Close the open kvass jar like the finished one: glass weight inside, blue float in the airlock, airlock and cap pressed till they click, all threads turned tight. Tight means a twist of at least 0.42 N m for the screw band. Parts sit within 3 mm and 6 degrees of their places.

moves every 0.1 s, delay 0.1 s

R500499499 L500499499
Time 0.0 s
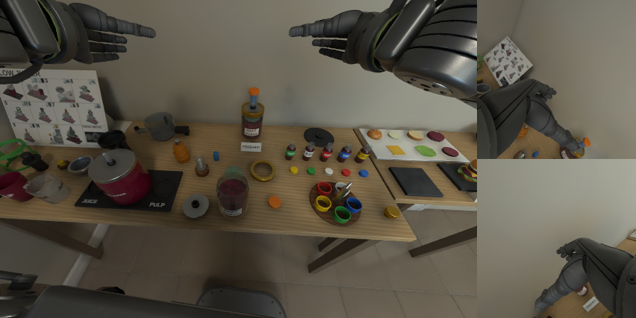C549 R530517338422517561562511577081t513490603i518589604m503590605r489590602l476588586e615538273 L458517333561531573579485441080t513510603i518411604m503411605r489410602l476412586e391500242

R500498499 L500498499
R500494499e500495500 L500494499e500494501
R500488498e500489500 L500488498e500488501
R500482498e500482500 L500481498e500481501
R500476498e500477500 L500476498e500476501
R500470499e499472500 L500470499e501472500
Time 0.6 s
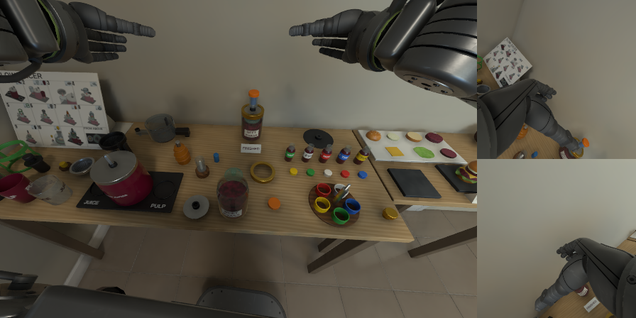C549 R530517338422517561562511577081t513490603i518589604m503590605r489590602l476588586e615538273 L458517333561531573579485441080t513510603i518411604m503411605r489410602l476412586e391500242

R500466499e499470501 L500466499e502470499
R500466499e499470501 L500466499e502470499
R500468498e499471500 L500468498e501471500
R500470498e500472500 L500470498e500472501
R500471499e500472500 L500471499e500472501
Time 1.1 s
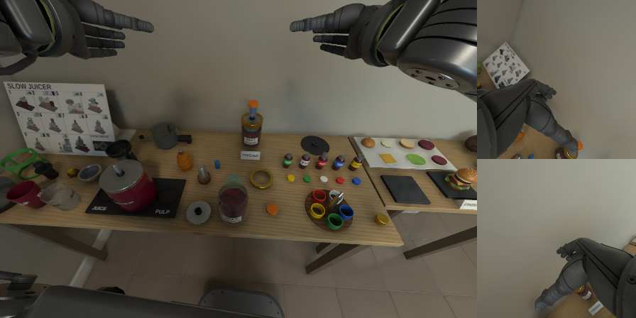C549 R530515338422517561562511577081t513490603i518589604m503590605r489590602l476588586e614536273 L458516333561531573579485441080t513510603i518411604m503411605r489410602l476412586e391499241

R500473499e500473500 L500473499e500472501
R500473499e500473500 L500473499e501472501
R501472499e500473500 L500472498e501472501
R501471498e500473500 L500471498e501472501
R501472498e500473500 L500472498e500472501
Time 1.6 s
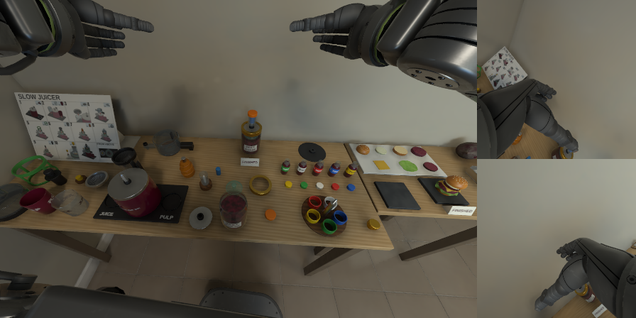C549 R530515338422517561562511577081t513490603i518589604m503590605r489590602l476588586e614536273 L458516333561531573579485441080t513510603i518411604m503411605r489410602l476412586e391499241

R500471498e500472500 L500471499e501471501
R500472499e500472500 L500472499e501471501
R500471499e500472500 L500471499e501471501
R500472499e500472500 L500472499e500472501
R500472498e500473500 L500472498e500472501
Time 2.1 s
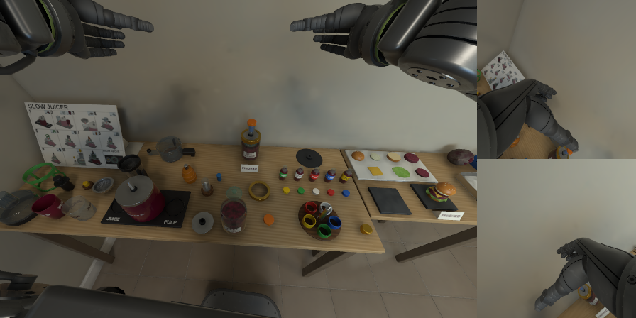C549 R530515338422517561562511577081t513490603i518589604m503590605r489590602l476588586e614536273 L458516333561531573579485441080t513510603i518411604m503411605r489410602l476412586e391499241

R500472498e500473500 L500472498e500472501
R500473498e500473500 L500473498e500472501
R500476499e501474500 L501476499e500473502
R500480499e501478499 L501480499e499476503
R500486499e501485500 L500487499e499483503
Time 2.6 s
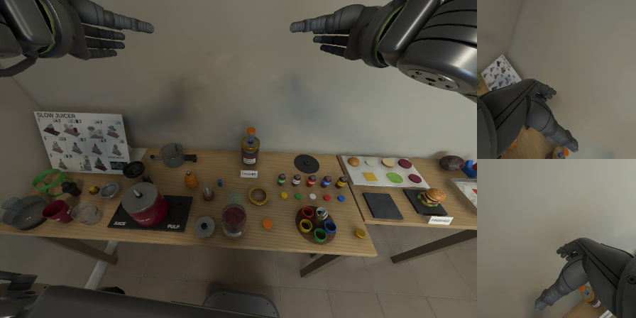C549 R530516338422517561562511577081t513490603i518589604m503590605r489590602l476588586e615537273 L458516333561531573579485441080t513510603i518411604m503411605r489410602l476412586e391499242

L500493498
L500497498
hold
R500499498
hold
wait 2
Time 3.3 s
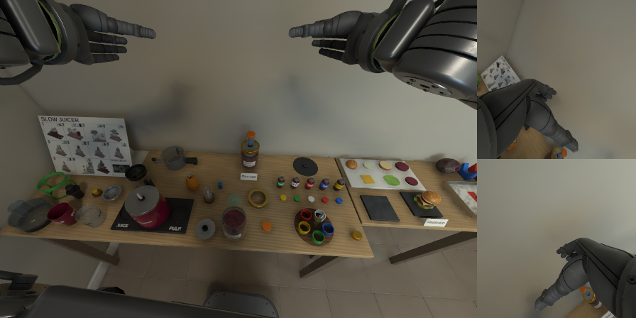C549 R530517338422517561562511577081t513490603i518589604m503590605r489590602l476588586e615538273 L458518333561531573579485441080t513510603i518411604m503411605r489410602l476412586e391501242

Lm500503500
Li498500500m500520498r500513501l500504502
Li496500500m501543483r500537494l502524506
Li496500500m502546463r502552471l505549493
Li497500500m501528464r502540456l506549469
Lm501510478r502518465l504527462
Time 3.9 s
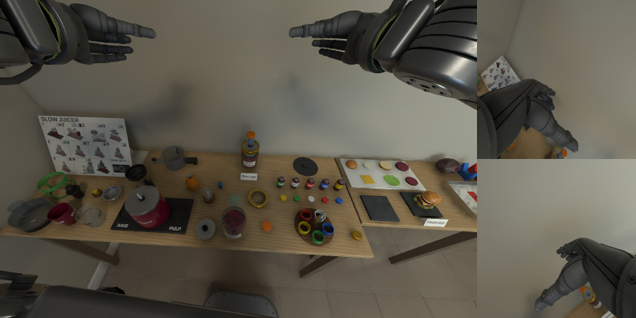C549 R530517338422517561562511577081t513490603i518589604m503590605r489590602l476588586e615538273 L458518333561531573579485441062t513510603i514411604m504459579r490458585l479452587e391500242

Ll501506472
Lm500501495l500500491
Lr500499496l500500496
L499500499500500499500r500500498
L498504499497500497500r500500498
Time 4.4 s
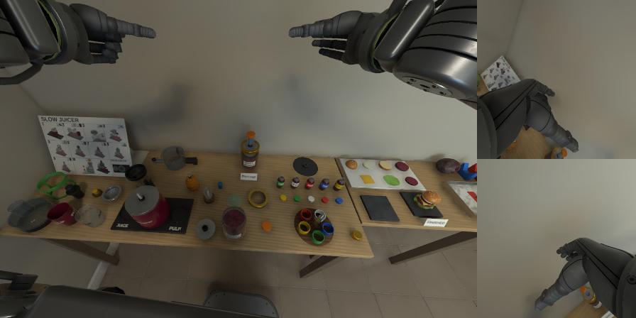C549 R530517338422517561562511577081t513490603i518589604m503590605r489590602l476588586e615538273 L458517333561531573579485441061t513511603i513411604m505463563r491466557l482468551e391501242

L495509500494499493500r500500499
L491516500489498488500e493509501
L489523500484498482500e490513500
L488529499479497475500e487518501
L489534498475497469500e484523502
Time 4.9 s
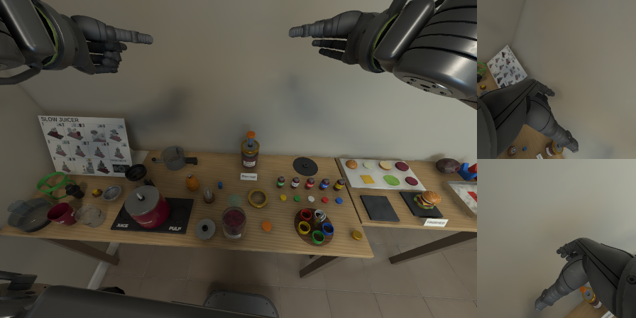C549 R530517338422517560562511577081t513490603i518589604m503590605r489590602l476588586e615538273 L455523334564531570576465445061t513511603i513411604m505463562r492466556l482468550e387505242

L492537496472497463500e482528504
L497539494468498457500e481533505
L503538493465498452500e481537508
L509535492463498446500e482542510
L515529493460497441500e482546512
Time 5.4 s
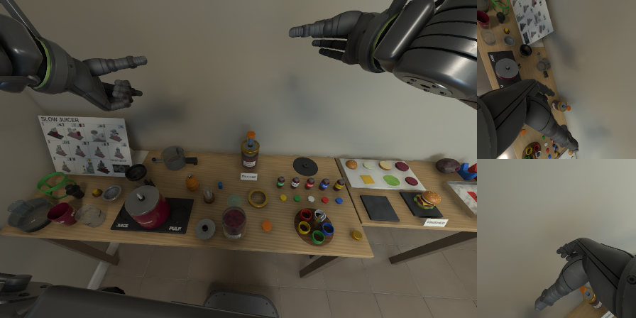C549 R530517338422517560562511577081t513490603i518589604m503590605r489590602l476588586e615538273 L454540332578515561533408480061t513511603i513411604m505463562r492466556l482468550e379519244

L518522495458496437500e484551515
L519515499455495434500e487555518
L519510505453494432500e491557521
L517508513450493431500
L515510522446493432500
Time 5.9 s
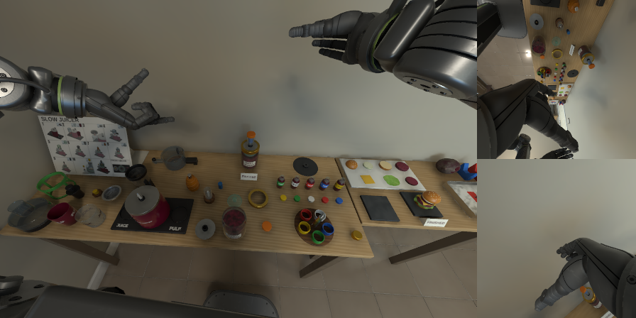C549 R530517338422517561562511577081t513490603i518589604m503590605r489590602l476588586e615538273 L461546332573484567452419533061t513511603i513411604m505463562r492466556l482468550e374541251

L513517530443492434500e505563530
L513527537440491438500e511559532
L515538544437490444500e516553534
L520551548435488451500e521548537
L526564549433487461500e525542539
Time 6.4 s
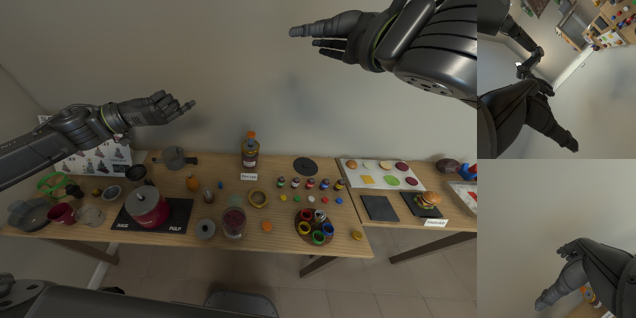C549 R530517338422517561563511577081t513490603i518589604m503590605r489590602l476588586e615538273 L466558350547500588418536544061t513511603i513411604m505463562r492466556l482468550e379565264

L533576545432488474500e528533542
L540584535432491486500e532524544
L545586520434495498500e532514545
L547582501437500507500
L546572483441507513500
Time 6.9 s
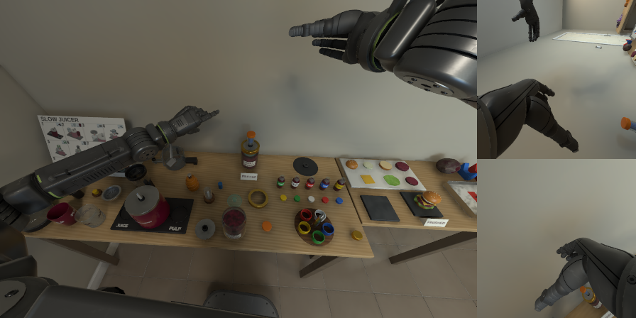C549 R530517338422517561563511577081t513490603i518589604m503590605r489590602l476588586e615538273 L479590363542561567428568484061t513511603i513411604m505463562r492466556l482468550e391574282

L542558468445512517500e532490541
L535543458451516518500e531483539
L528529453456518517500e529479535
L520517453462518515500e527479530
L513507457467517514500e524479525
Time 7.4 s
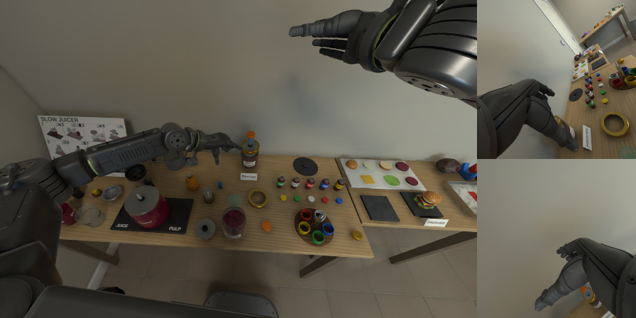C549 R530517338422517561563511577081t513490603i518589604m503590605r489590602l476588586e614538273 L495613347529596500411527463061t513511603i513411604m505463562r492466556l482468550e403569297

L508500463473516512500e522481521
L504496469478514509500e518485516
L502495476483511507500e516488513
L501495483488507505500e512493509
L500496490493504503500e507495505
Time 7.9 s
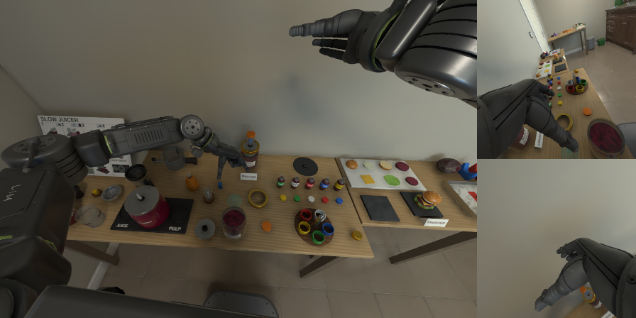C549 R530517337422517561562511577081t513490603i518589604m503590605r489590602l476588586e614538273 L497614333511592463403503476061t513511603i513411604m505463562r492466556l482468550e409563303

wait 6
L500499498
hold
hold
hold
L499510502502500500500t500495501i500504501
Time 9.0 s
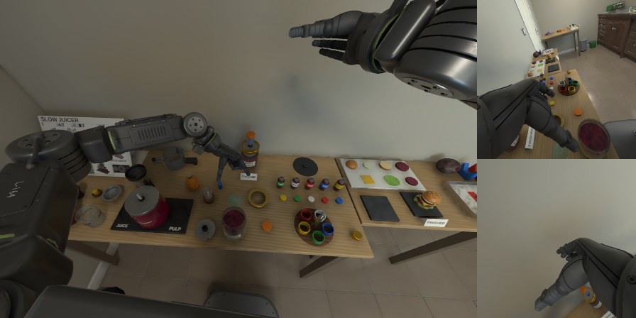C549 R530517337422517561562511577081t513490603i518589604m503590605r489590602l476588586e615538273 L497613331509591459402500479060t513510603i513411604m505463562r492466556l482468550e410562304

L499523505505500501500t500490501i500510501
L499539509508500502500t500488501i500513501
L500550512510500502500t500487500i500513500
L500559515512500503500t500488500i500513500e514522502
L500564517513500503500t500488500i500506500e517525502
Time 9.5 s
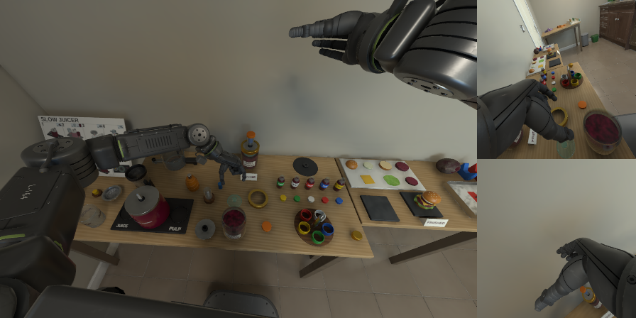C549 R530517338422517561562511577081t513490603i518589604m503590605r489590602l476588586e615538273 L497629335507594468402500479035t513494605i513429605m505463562r492466556l482468550e413569304

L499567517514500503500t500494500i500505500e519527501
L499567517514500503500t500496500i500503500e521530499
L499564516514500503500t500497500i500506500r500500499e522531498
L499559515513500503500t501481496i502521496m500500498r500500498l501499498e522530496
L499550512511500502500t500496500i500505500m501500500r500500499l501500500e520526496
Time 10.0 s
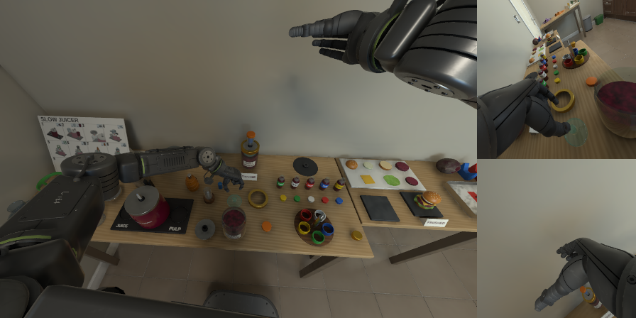C549 R530517337422517561562511577081t513490603i518589604m503590605r489590602l476588586e614538273 L496656343503599485402500479017t513482604i513441605m505463562r492466555l482467550e421580304

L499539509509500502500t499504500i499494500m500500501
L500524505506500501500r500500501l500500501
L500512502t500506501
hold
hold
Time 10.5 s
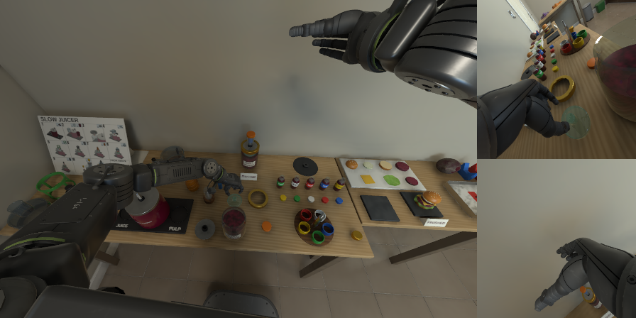C549 R530517337422517561562511577081t513490603i518589604m503590605r489590602l476588586e614538273 L496666346501600493402500479024t512486605i513435605m505463563r492466556l482467550e425586303

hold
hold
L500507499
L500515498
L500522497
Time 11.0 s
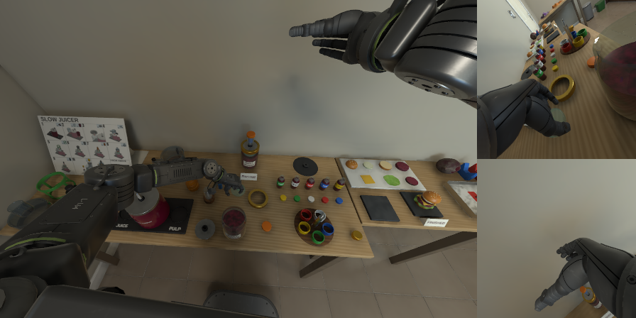C549 R530517337422517561562511577081t513490603i518589604m503590605r489590602l476588586e614538273 L496668346501600493402500479024t513486605i513435605m505463563r492466556l482467550e426587302

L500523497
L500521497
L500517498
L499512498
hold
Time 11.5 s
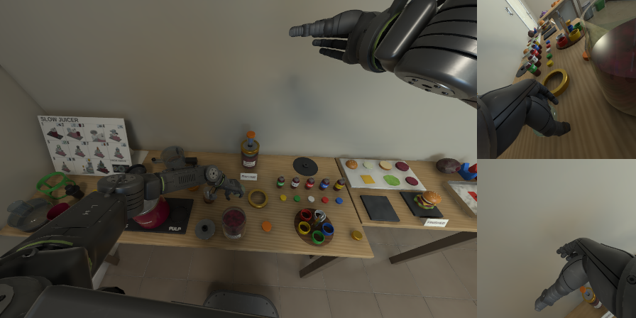C549 R530517337422517561562511577081t513490603i518589604m503590605r489590602l476588586e614538273 L496677346501600493402500479024t513486605i513435605m505463563r492466556l482467550e431593300

hold
hold
hold
L500496499500495500500
L500493499500491500500
L500490500500485500500
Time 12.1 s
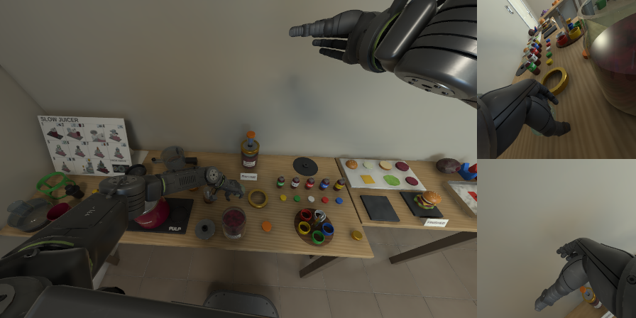C549 R530517337422517561562511577081t513490603i518589604m503590605r489590602l476588586e614538273 L496676346502600493403500475024t513486605i513435605m505463563r492466556l482467550e430592300

L500488499500482500500e489480509
L499486500501479500500
L499485499500477500500
L500485499500476499500
L501484498499476499500
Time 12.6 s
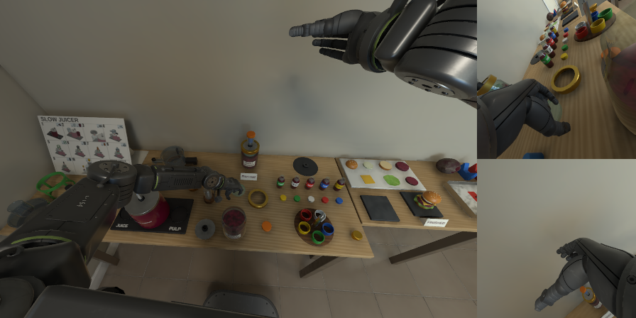C549 R530517338422517561562511577081t513490603i518589604m503590605r489590602l476588586e614538273 L496671346503600494414499448024t513486605i512435605m505463563r492466556l482467550e425583304

L501484499500475499500
L500484501500475500500
L500485503501475500500
L500485504501475500500
L500485505501475500500
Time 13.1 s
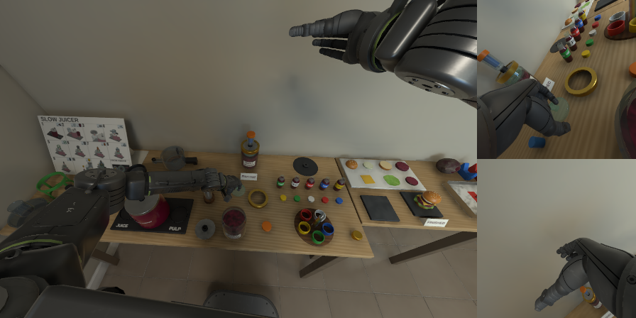C549 R530517338422517561562511577081t513490603i518589604m503590605r489590602l476588586e615538273 L497665347505600495440499420024t513486605i512435605m505463563r492466556l482467550e420588299

L500485505501475500500
L501486506501475500500
L501487506501475500500
L502488507500475500500
L502490509500475500500e514506502
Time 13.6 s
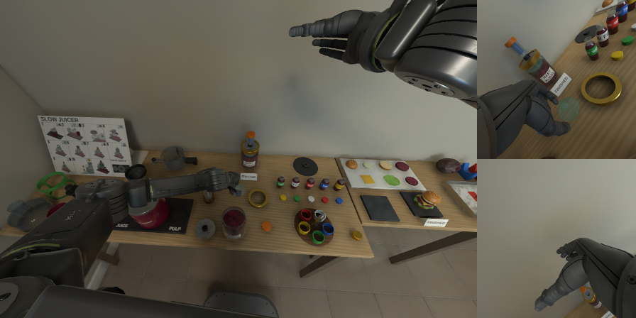C549 R530517338422517561562511577081t513490603i518589604m503590605r489590602l476588586e614538273 L497660350506600498469500405024t513486605i512435605m505463563r492466556l482467550e422593297

L502493510500476500500e518506503
L503496512501476500500e521506503
L502500512501476500500e524508503
L503503511500475500500
L502506510500475500500
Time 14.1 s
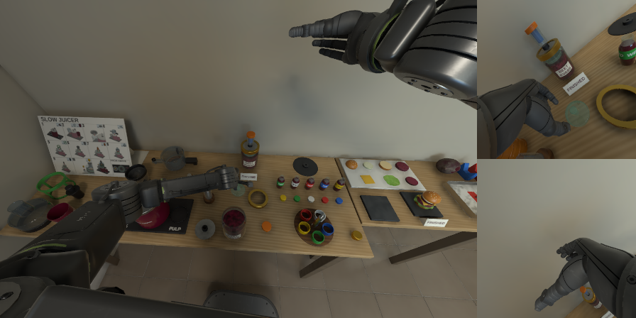C549 R530517338422517561562511577081t513490603i518589604m503590605r489590602l476588586e614538273 L498659355507600500503500400024t513486605i512435605m505463563r492466556l482467550e430596297

L502508509500475500500
L502510508501476500500
L502511507501476500500
L501510506501478501500
L501510505500479501500
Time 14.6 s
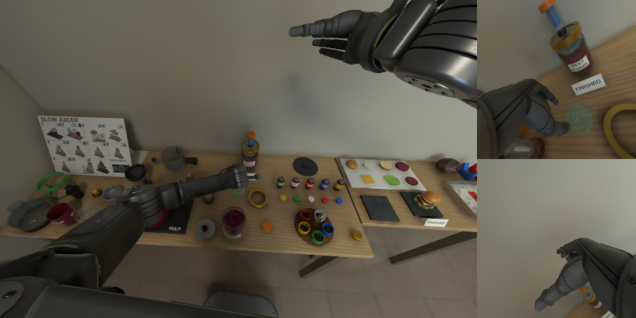C549 R530517338422517561562511577081t513490603i518589604m503590605r489590602l476588586e614538273 L499663359507600502537500407024t513486605i512435605m505463563r492466556l482467550e441600297

L500508503500483500500
L500507502500486500500
hold
hold
hold
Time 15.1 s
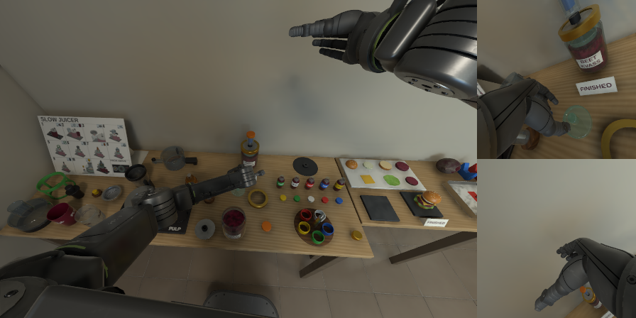C549 R530517337422517561562511577081t513490603i518589604m503590605r489590602l476588586e614538273 L499666360506600503553500415024t513486605i512435605m505463563r492466556l482467550e448601296

hold
L500505500
L500511500
L501517500
L500519500
L500519500
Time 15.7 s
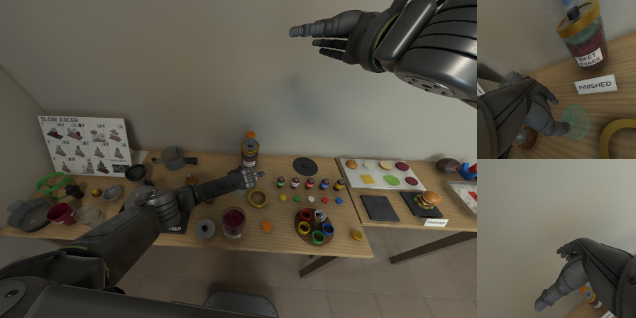C549 R530517338422517561562511577081t513490603i518589604m503590605r489590602l476588586e614538273 L500670360506600503553500415024t513486605i512435605m505463563r492466556l482467550e451602295

L500518499e513501499
L500515499
L500512499
hold
hold
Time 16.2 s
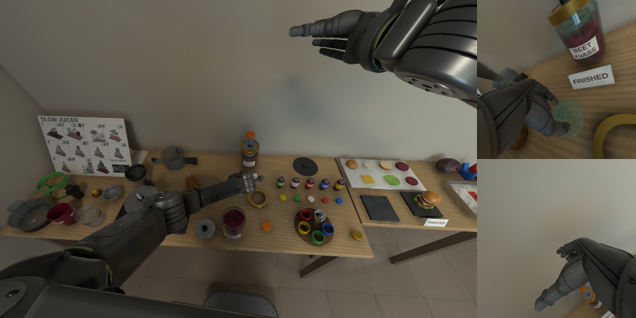C549 R530517338422517561562511577081t513490603i518589604m503590605r489590602l476588586e614538273 L500677361506600503553500415024t513486605i512435605m505463563r492466556l482467550e455603295

hold
hold
Lt500495500i500502501
Lt500493500i500504501
Li500504500
Lt500494500i500506500
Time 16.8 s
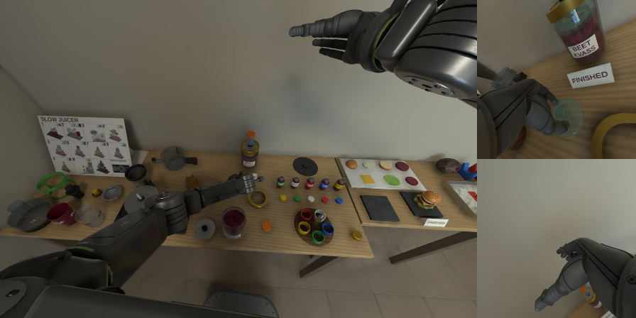C549 R530517338422517561562511577081t513490603i518589604m503590605r489590602l476588586e614538273 L500677361506600503553500415018t513481605i513437606m505463562r492466556l482467550e455603295

Lt500494500i500506500
Li500505500
Lt500500499i500506500
Li500506500
Lt500497499i500502499
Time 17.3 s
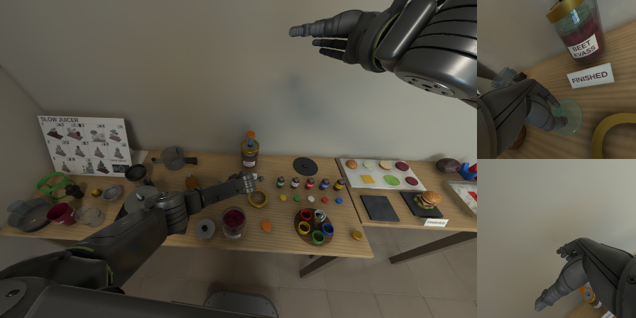C549 R530517338422517561562511577081t513490603i518589604m503590605r489590602l476588586e614538273 L500677361506600503553500415010t513477605i513444606m505463562r492466556l482467550e455603295

Lt501490498i501507497m500500499r500500499l500500499
Lt501483496i502512496m500500497r500500497l500500498
Lt502482495i503515495l501500498
Lt501483495m500500497l501500498
Li502516495m500500497r500500498l501500498
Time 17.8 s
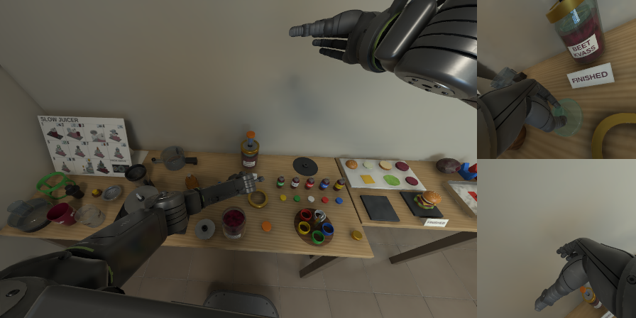C549 R530517337422517561562511577081t513490603i518589604m503590605r489590602l476588586e614538273 L500677361506600503553500415007t513474604i514446605m505463560r492467553l482467548e455603295

L499498499i501516494r500500498
L499491499500501500500m500500497r500500498l500500498
L499481499500503500500
L499469497500508500500t502484495m500500498r500500498l500500498
L498459494500513500500m500500498r500500498
